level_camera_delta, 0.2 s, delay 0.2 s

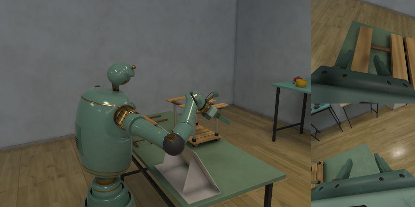R 332 463 1266, 78 60 17, 22 -1 -98, 66. L -304 757 2173, -34 70 63, 89 2 46, 66. Base. Camera 828, -1 28 96, 100 4 0

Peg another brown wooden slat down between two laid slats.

R500500500 L497535506501500499500
